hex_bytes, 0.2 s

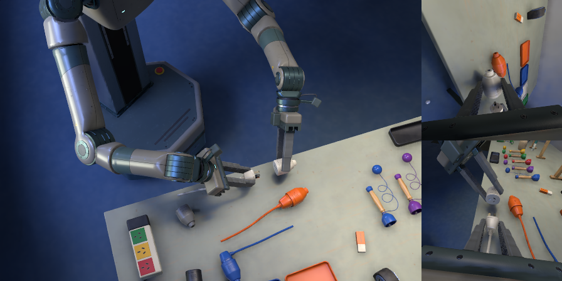R 62 1317 627, 72 67 19, 26 0 -97, 34. L 170 1315 664, -7 68 -73, 19 -71 -68, 46. Camera 1385, -3 87 50, 100 4 0

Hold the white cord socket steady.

73687389A7967FE863FFF800800800800800800B75
